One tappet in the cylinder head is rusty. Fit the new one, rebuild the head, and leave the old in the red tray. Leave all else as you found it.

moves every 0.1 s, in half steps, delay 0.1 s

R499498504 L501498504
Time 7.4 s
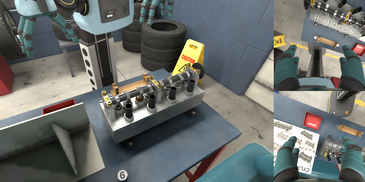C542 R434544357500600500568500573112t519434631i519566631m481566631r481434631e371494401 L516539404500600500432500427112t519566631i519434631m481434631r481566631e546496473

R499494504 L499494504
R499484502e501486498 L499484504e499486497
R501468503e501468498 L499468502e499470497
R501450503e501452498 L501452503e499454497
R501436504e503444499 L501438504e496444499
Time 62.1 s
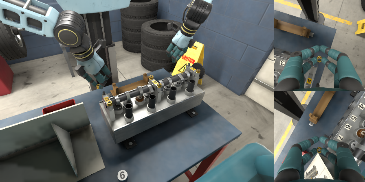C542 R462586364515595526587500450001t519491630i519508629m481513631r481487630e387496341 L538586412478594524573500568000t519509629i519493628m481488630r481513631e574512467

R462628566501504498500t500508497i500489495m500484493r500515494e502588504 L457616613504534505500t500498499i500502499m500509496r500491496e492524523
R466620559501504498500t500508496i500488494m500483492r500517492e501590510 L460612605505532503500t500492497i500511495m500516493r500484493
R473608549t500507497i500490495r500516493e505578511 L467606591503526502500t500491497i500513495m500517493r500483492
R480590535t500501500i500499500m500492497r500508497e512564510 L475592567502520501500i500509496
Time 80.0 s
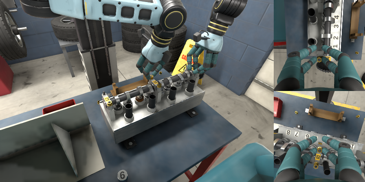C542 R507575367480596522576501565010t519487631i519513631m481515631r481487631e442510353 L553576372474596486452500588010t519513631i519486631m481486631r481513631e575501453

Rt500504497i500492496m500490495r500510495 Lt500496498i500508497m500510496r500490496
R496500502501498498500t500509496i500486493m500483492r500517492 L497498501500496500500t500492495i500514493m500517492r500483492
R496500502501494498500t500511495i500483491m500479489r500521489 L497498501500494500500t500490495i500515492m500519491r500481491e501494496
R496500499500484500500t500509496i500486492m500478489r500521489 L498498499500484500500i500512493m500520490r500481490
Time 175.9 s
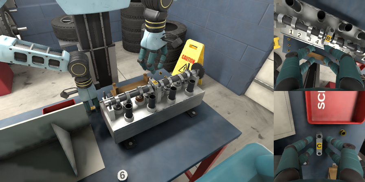C542 R448618361500600501452499588032t519476631i519524631m481524631r481476631e381528348 L511571367501600502428502430023t519520631i519480631m481480631r481520631e561497420

L506552468496534502500
L504540491
L502526501
L501514503
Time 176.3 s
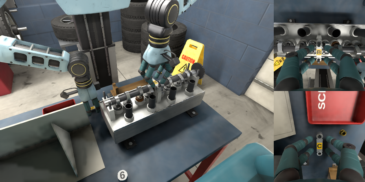C542 R448618361500600501452499588032t519476631i519524631m481524631r481476631e381528348 L513579358500600501412500453023t519520631i519480631m481480631r481520631e558502416

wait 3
Lt500501501
hold
Lt500502501
hold
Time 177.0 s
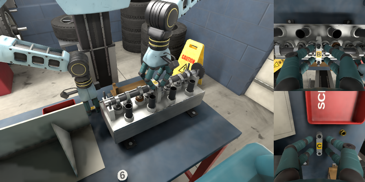C542 R448618361500600501452499588032t519476631i519524631m481524631r481476631e381528348 L513580358499600500412500453023t519519631i519480631m481480631r481520631e558503416

hold
Lt500495500i500505500m500505500r500495500
L502504504
Lt500495500i500505500r500495500
Lt500495500i500505500m500505500r500495500
Lt500496500i500500499m500499500r500495500
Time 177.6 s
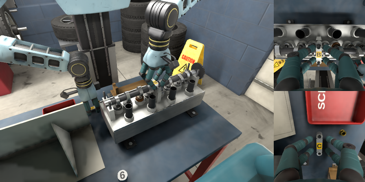C542 R448618361500600501452499588032t519476631i519524631m481524631r481476631e381528348 L513580358500600500412500453015t519515631i519484631m481484631r481516631e558503416

Lt500491496i500514494m500513494r500487494
Lt500483491i500527486m500526486r500474486
L501498503t500480489i500533481m500533481r500470482
L501496503
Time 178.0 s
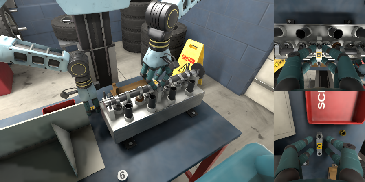C542 R448618361500600501452499588032t519476631i519524631m481524631r481476631e381528348 L513581358500600500412500453010t519512630i519486631m481486630r481512630e558503416

L501492503t500479489i500534479m500533480r500469481
L499490502r500469480
L499486502
L499482502
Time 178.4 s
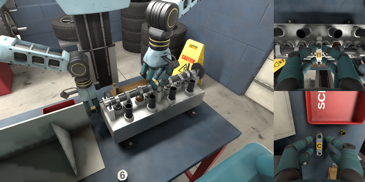C542 R448618361500600501452499588032t519476631i519524631m481524631r481476631e381528348 L513580358500600500412500453009t519512630i519487630m481487630r481512630e558503416

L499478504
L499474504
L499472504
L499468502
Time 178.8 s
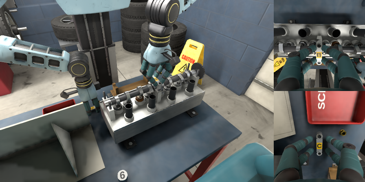C542 R448618361500600501452499588032t519476631i519524631m481524631r481476631e381528348 L513577359500600500412500453009t519512630i519487630m481487630r481512630e558501417

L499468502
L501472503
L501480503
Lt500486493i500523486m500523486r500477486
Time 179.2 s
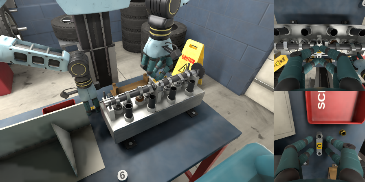C542 R448618361500600501452499588032t519476631i519524631m481524631r481476631e381528348 L513572359500600500412500453000t519505627i519495627m481495627r481505627e559499417

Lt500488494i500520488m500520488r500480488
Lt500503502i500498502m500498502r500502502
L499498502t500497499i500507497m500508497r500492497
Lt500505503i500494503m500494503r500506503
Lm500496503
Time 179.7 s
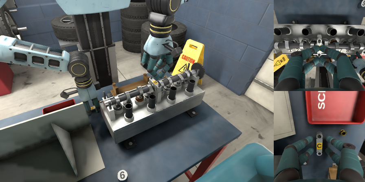C542 R448618361500600501452499588032t519476631i519524631m481524631r481476631e381528348 L513571358500600500412500453000t519507629i519494628m481493628r481506628e559499417

Lm500496502
Lt500504500i500495501m500495501r500505501
L501500503t500509500i500490501m500490500r500510501
L501502503
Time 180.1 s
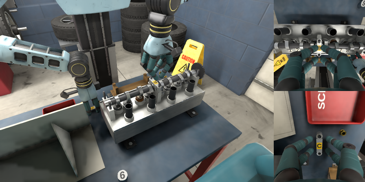C542 R448618361500600501452499588032t519476631i519524631m481524631r481476631e381528348 L513571358500600500412500453006t519511631i519489631m481489631r481511631e559499417

L501506503498500499500
L499512502
L499516502
L499522502
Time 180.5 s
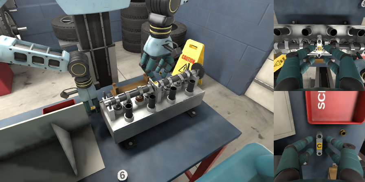C542 R448618361500600501452499588032t519476631i519524631m481524631r481476631e381528348 L513571358500600500412500453022t519519631i519481631m481481631r481519631e559499417

L501526503
L501528503
L501528503
L501526503
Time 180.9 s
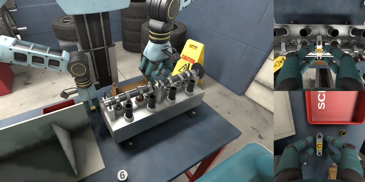C542 R448618361500600501452499588032t519476631i519524631m481524631r481476631e381528348 L513576358500600500412500453023t519520631i519480631m481480631r481520631e558501417

L499522502
L499516502
L501510503
L501506503
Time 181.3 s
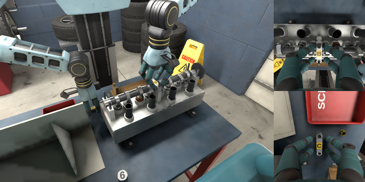C542 R448618361500600501452499588032t519476631i519524631m481524631r481476631e381528348 L513580358500600500412500453023t519520631i519480631m481480631r481520631e558503416

hold
hold
Lt499501500
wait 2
Lr500501499
hold
Lt500501501
hold
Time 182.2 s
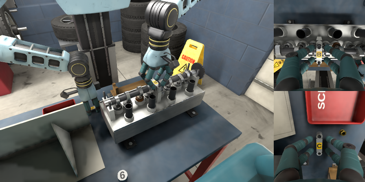C542 R448618361500600501452499588032t519476631i519524631m481524631r481476631e381528348 L513580358500600499412500453023t519520631i519480631m481480631r481521630e558503416

hold
Lr500500501
hold
Lt500499500i500502499m500501500
L501504503t500493498i500511496m500510497r500491497
L499506504t500488496i500519493m500518494r500483494
Lt500487495i500520492m500519492r500481492
Lt500504501i500495502m500495502r500504502
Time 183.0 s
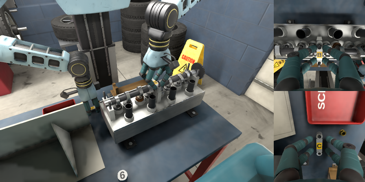C542 R448618361500600501452499588032t519476631i519524631m481524631r481476631e381528348 L513581358500600500412500453011t519514630i519487629m481487629r481514629e558503416

Lt500505502i500493503m500493503
Lt500505502i500492503m500493503r500505503
L499502502i500496501r500503501
Lt500504502m500497501r500503501
Lt499505502
hold
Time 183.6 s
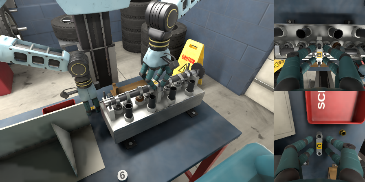C542 R448618361500600501452499588032t519476631i519524631m481524631r481476631e381528348 L513581358500600499412500453017t519516631i519483631m481483631r481517631e558503416

Lt499506502r500504501
Lt500502502i500500501m500500501r500500501
Lt500497500i500504500m500504500r500496500
Lt500495500i500505500m500505500
Li500506500m500505500r500495500
Lt500493497i500511495m500511495r500490496
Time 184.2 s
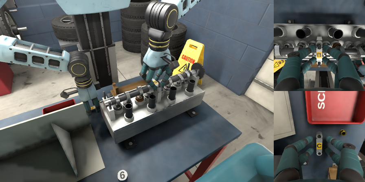C542 R448618361500600501452499588032t519476631i519524631m481524631r481476631e381528348 L513581358500600499412500453014t519514631i519484631m481485631r481515631e558503416

Lt500485492i500524487m500524487r500477488
Lt500486493i500523488m500523488r500478489
Lt500487494i500521490m500521490r500480490
Lt500482491i500528484m500528484r500473484
Lt500481490i500530482m500530482r500471482
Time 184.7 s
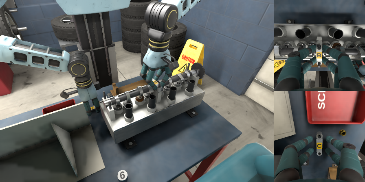C542 R448618361500600501452499588032t519476631i519524631m481524631r481476631e381528348 L513581358500600500412500453009t519512630i519486631m481487631r481513631e558504416

Lr500470482
L501498503t500480490i500531481m500531481r500470482
L501496503i500532480m500532480r500470481
L501492503
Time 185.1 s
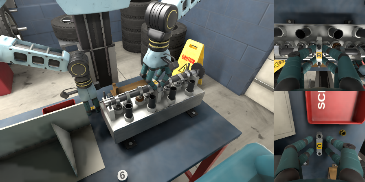C542 R448618361500600501452499588032t519476631i519524631m481524631r481476631e381528348 L513581358500600500412500453009t519512630i519486631m481487631r481512630e558504416

L501486503
L501482503
L501478503
L499476502
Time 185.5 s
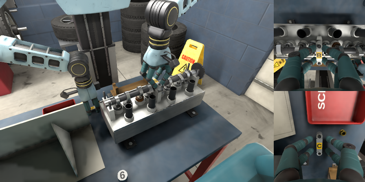C542 R448618361500600501452499588032t519476631i519524631m481524631r481476631e381528348 L513580358500600500412500453009t519512630i519487631m481487631r481512630e558503417

L499472502
L499470502
L501468503
L501470503
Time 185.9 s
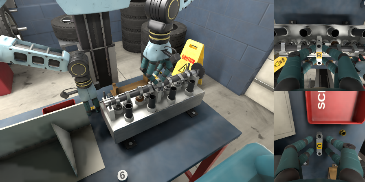C542 R448618361500600501452499588032t519476631i519524631m481524631r481476631e381528348 L513575358500600500412500453009t519512630i519487631m481487631r481512630e559501417

L501474503
L499480502
hold
hold
